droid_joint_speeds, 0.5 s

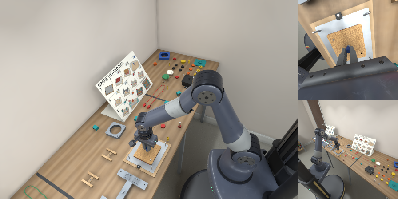R joints 13 38 92 0 50 105, 489 -97 879, 1 0 -100, 89 -46 1, 13. Torso joints 480. Base. Camera 407 430 1753, 7 -71 -70, -100 -4 -6

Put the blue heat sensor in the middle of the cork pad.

[0.01, 0.03, -0.01, 0.00, -0.01, -0.01, 0.92, 0.000, 0.000, 0.000, 0.000]
